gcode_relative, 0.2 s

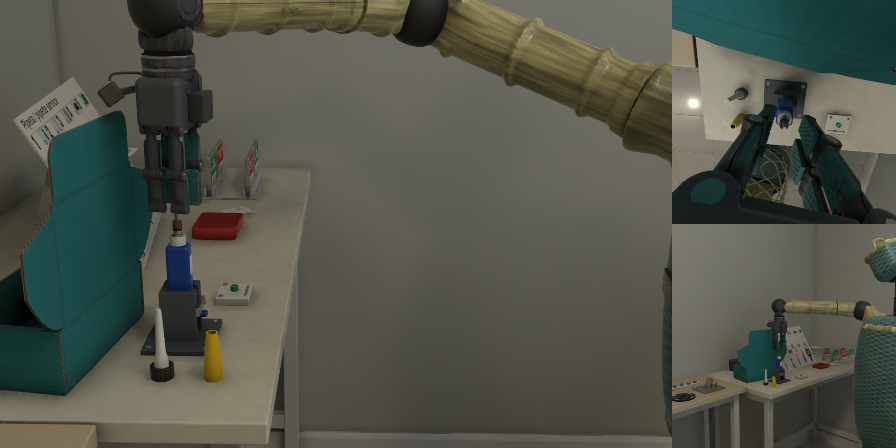R 793 -30 199, 0 0 -100, -6 -100 0, 29. Camera 437 925 485, 15 -94 -31, -99 -16 1

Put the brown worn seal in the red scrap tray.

G91 G1 X0.1 Y-0.2 Z-5.5
